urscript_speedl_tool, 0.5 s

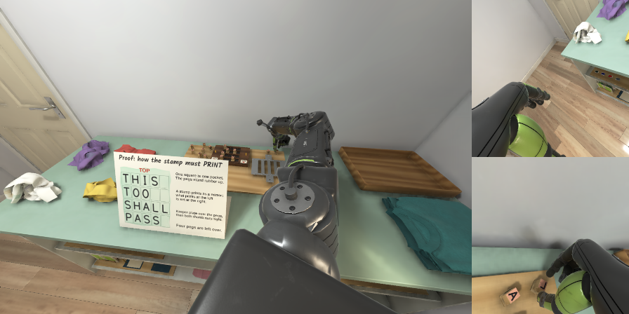R 246 563 747, 0 100 -1, 69 0 73, 13, tips 15 27 125, 15 66 126, 6 43 74, -10 41 66, -22 39 60. L -571 245 -70, 0 100 0, 87 0 -50, 96, tips 15 12 123, 21 -106 124, 4 -106 125, -13 -107 122, -28 -104 102. Base. Head -60 40. Camera 619, 0 65 76, 100 0 0

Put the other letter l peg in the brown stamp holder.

speedl(in_tool([0.000, 0.000, 0.027, 0.00, 0.00, 0.00]), a=5) # right
rq_move(220) # right
set_thumb([0.000, 0.000, 0.000]) # right
set_index([0.000, 0.000, 0.000]) # right
set_middle([0.000, 0.000, 0.000]) # right
set_ring([0.000, 0.000, 0.000]) # right
set_little([0.000, 0.000, 0.000]) # right
speedl(in_tool([0.000, 0.000, 0.000, 0.00, 0.00, 0.00]), a=5) # left
rq_move(0) # left
set_thumb([0.000, 0.000, 0.000]) # left
set_index([0.000, 0.000, 0.000]) # left
set_middle([0.000, 0.000, 0.000]) # left
set_ring([0.000, 0.000, 0.000]) # left
set_little([0.000, 0.000, 0.000]) # left
set_base([0.000, 0.000, 0.000])
set_head([0.00, 0.00])
